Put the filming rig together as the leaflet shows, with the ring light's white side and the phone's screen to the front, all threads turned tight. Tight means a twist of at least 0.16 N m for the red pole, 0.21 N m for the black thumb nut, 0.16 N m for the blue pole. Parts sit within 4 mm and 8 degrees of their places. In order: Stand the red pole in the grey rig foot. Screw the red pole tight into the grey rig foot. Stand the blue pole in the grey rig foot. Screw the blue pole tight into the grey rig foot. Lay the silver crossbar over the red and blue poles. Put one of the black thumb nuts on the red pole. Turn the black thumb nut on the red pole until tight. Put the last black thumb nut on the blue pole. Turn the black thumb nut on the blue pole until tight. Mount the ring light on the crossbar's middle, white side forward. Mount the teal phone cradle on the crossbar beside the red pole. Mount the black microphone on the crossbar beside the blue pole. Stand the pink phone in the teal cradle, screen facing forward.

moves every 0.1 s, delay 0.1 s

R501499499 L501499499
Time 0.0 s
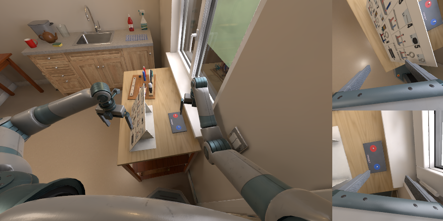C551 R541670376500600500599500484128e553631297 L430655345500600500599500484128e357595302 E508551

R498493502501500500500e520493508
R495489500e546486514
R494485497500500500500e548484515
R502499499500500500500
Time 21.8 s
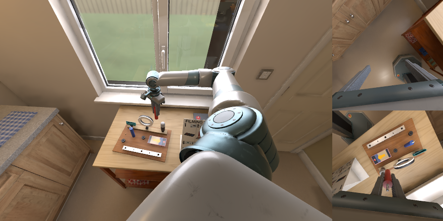C547 R487656390500600500430500572024e573576375 L363657233500600500565500576128e363596148 E449547

R567513517500487500500
R566514519500487500500
R564516522500487500500
R563518524500487499500
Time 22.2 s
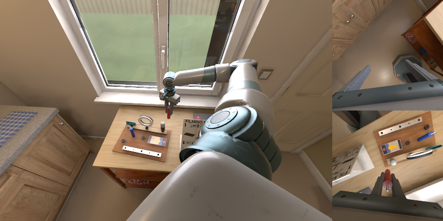C547 R509660395499600500420500560024e587564369 L363657233500600500564500576128e363596148 E449547

R562520525500487499500
R561521527500487500500
R560522529501487500500
R558523530501487500500
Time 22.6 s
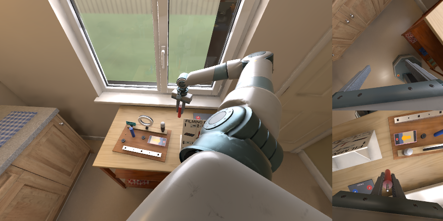C547 R529668403500600499412500548024e594557365 L363657233500600500565500576128e363596148 E449547

R558523531501488500500
R557524531501488500500
R557523531501488500500
R558524531501487499500
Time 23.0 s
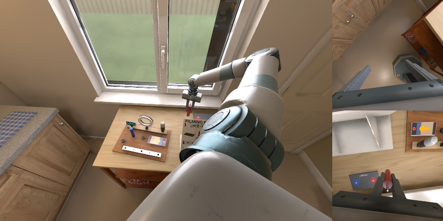C547 R548676413499600499406500535024e595556364 L363657233500600500565500576128e363596148 E449547

R557523531501487499500
R556525529501488499500
R544529524501490500500
R531532516501493500500
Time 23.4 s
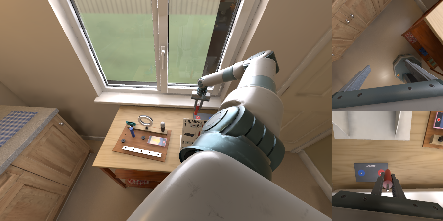C547 R567684423500600499402500522024e593562365 L363657233500600500565500576128e363596148 E449547

R516527508
R507516502
R502506500
hold
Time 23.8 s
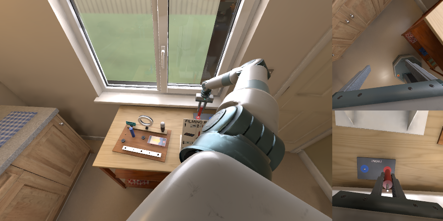C547 R573693426500600500401500517024e591568366 L363657233500600500565500576128e363596148 E449547

R500499498
hold
hold
hold
hold
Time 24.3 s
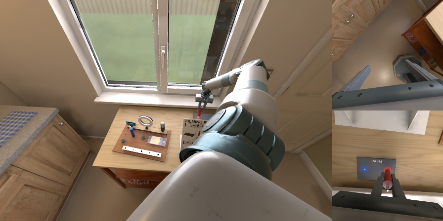C547 R573693426500600500401500517024e591568366 L363657233500600500565500576128e363596148 E449547

hold
R499497498
hold
R499498498
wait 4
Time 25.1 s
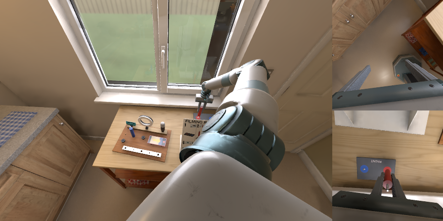C547 R573693426500600500401500517024e591568366 L363657233500600500565500576128e363596148 E449547

hold
R500502500500491500500
R501506501500482499500
R501510502500475499500e491512504
R502511502500475499500
R500511501500482500500
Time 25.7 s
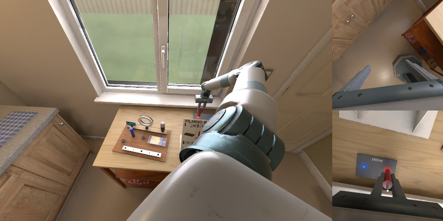C547 R573696427501600500400501498024e589571367 L363657233500600500564500576128e363596148 E449547

R500511500
R500511499
R501512499501503500500
R500509498501523500500
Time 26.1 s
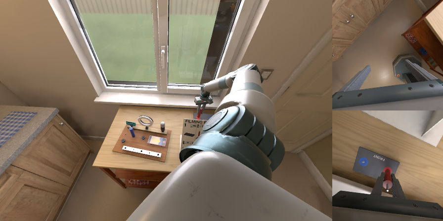C547 R573700427500600499401500486024e587575367 L363657233500600500565500576128e363596148 E449547

R500505498501546500500
R500500498500564500500
R500500498500572500500
R500500498500575500500
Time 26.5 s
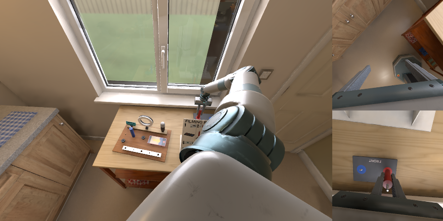C547 R573702428500600500406500535024e587576367 L363657233500600500564500576128e363596148 E449547

R500500498500575500500
R500500498500575500500
R500500498500575500500e496498503
R500500498500575500500
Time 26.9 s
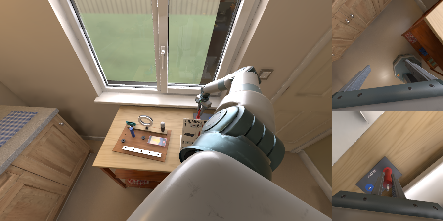C547 R573702428500600500464500593024e587576367 L363657233500600500564500576128e363596148 E449547

R500500498500575500500
R500500498500575500500
R500500498500575500500
R500500498500575500500
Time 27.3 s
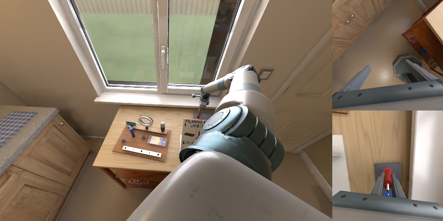C547 R573702428500600500546500589024e586575368 L363657233500600500564500576128e363596148 E449547

R500500498500575500500
R500500498500575500500
R500500498500575501500
R500500498500575501500
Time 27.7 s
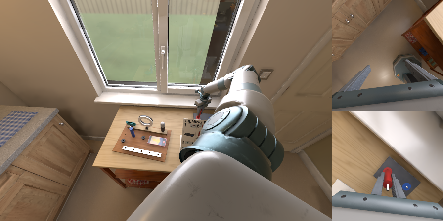C547 R573702428500600500597500524024e586575368 L363657233500600500565500576128e363596148 E449547

R500500498500575501500
R500500498500575501500e496498503
R500500498500575501500
R500500498500575500500
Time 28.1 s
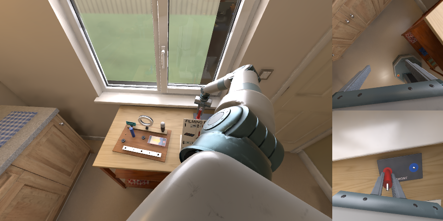C547 R573702428500600500582500443024e586574368 L363657233500600500565500576128e363596148 E449547

R500500498500575500500
R500500498500575500500
R500500498500575500500
R500500498501575500500
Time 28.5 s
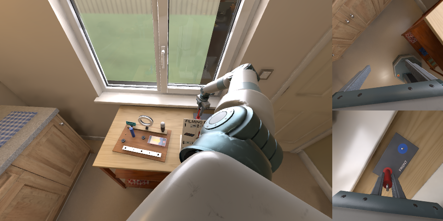C547 R573702428500600500511500401024e585574369 L363657233500600500565500576128e363596148 E449547

R500500498501575500500
R500500498501574500500
R500500498500558500500
R500500498500535500500
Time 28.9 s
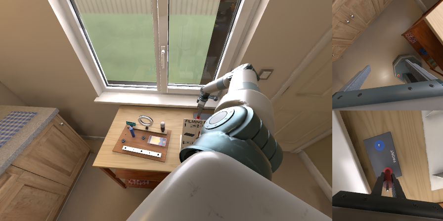C547 R573702427500600500433500426024e585574369 L363657233500600500565500576128e363596148 E449547

hold
hold
hold
hold
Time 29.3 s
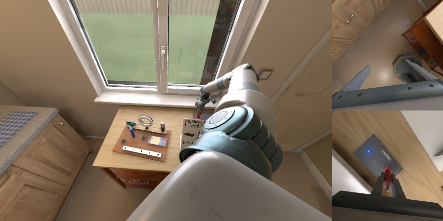C547 R573702428500600500419500441024e585574369 L363657233500600500564500576128e363596148 E449547

R500500498500499500510
R500500498500494500509
R500500499500474500500
R500498499501453500500
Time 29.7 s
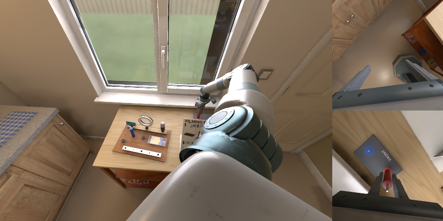C547 R573702427500600500424500435033e585574369 L363657233500600500564500576128e363596148 E449547

R500498499501436500500e499499501
R500498498501429500500
R501498499500427500500
R500498499500427500500
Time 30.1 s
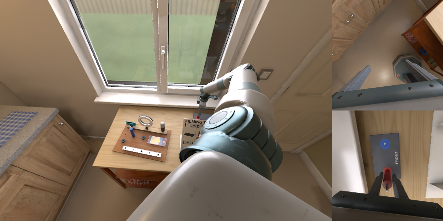C547 R573702427500600501489501401033e585574369 L363657233500600500564500576128e363596148 E449547

R501499499500427500500
R500499499500427500500
R501499498500427500500
R500498498500427500500
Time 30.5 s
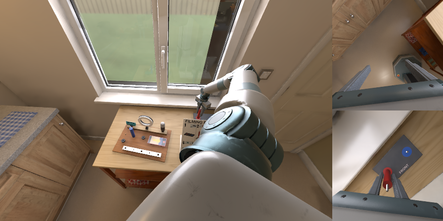C547 R573702427500600500565500424033e586575368 L363657233500600500564500576128e363596148 E449547

R500498498500427500500
R500498499500427500500e498501501
R500499499500427500500
R500499499500427500500
